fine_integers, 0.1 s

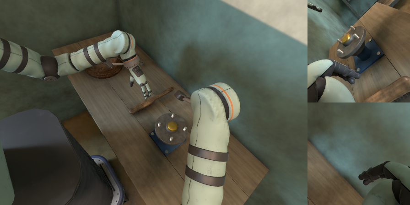R 540 -202 224, 0 0 -100, 100 0 0, 81, tips 13 -10 103, 18 89 104, 3 90 105. L 479 81 117, 0 0 -100, -20 98 0, 79, tips 13 7 104, 18 -85 106, 3 -86 105. Base. Camera 234 -257 632, 41 40 -82, 78 -61 10
53964,-20175,22370,22202,22226,-46,8060,1264,-1034,10330,1783,8898,10428,341,8963,10528,47874,8115,11665,-3087,31260,12,7936,1281,657,10421,1785,-8512,10556,347,-8568,10549,0,0,0

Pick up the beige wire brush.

53958,-20163,22377,22196,22224,-41,8060,1258,-1031,10331,1785,8896,10429,337,8961,10529,47948,6486,10865,-581,31419,28,7933,1283,597,10501,1779,-8542,10582,346,-8615,10534,3,-9,-4
